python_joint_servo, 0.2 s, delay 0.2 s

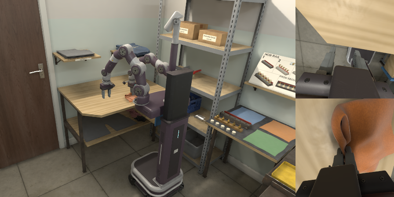R joints -18 59 -3 83 3 46 105, 506 -39 833, -11 0 -99, -99 -1 11, 9. L joints 25 12 19 114 3 33 -27, 376 330 948, 5 0 -100, 0 -100 0, 45. Torso joints 676. Base. Camera -1126 1117 1744, 69 -58 -43, -62 -78 6
right.servo_j([-0.311, 1.028, -0.048, 1.456, 0.044, 0.810, 1.839])
right.gripper.move(0.009)
left.servo_j([0.442, 0.206, 0.331, 1.983, 0.045, 0.571, -0.475])
left.gripper.move(0.045)
torso.move(0.676)
base.move(0.000, 0.000, 0.000)

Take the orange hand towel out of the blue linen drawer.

right.servo_j([-0.310, 1.030, -0.049, 1.453, 0.045, 0.812, 1.841])
right.gripper.move(0.005)
left.servo_j([0.442, 0.208, 0.331, 1.982, 0.044, 0.572, -0.474])
base.move(0.001, 0.000, 0.000)
